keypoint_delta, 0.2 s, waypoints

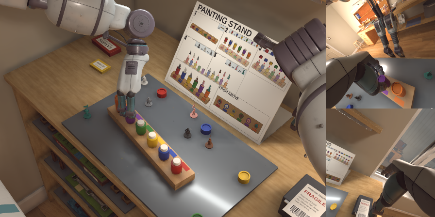R 325 596 622, 9 99 8, 82 -12 56, 119, tips 21 -14 152, 30 130 154, 6 130 155. L -98 898 925, 1 100 0, 9 0 100, 22, tips 24 -35 153, 34 -79 154, 9 -76 153. Camera 997, 0 70 72, 100 0 0

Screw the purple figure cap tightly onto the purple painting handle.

R501501502499499497498500499t500500500i500500500 L499508498507500479482500520t499472491i498515495m499512496
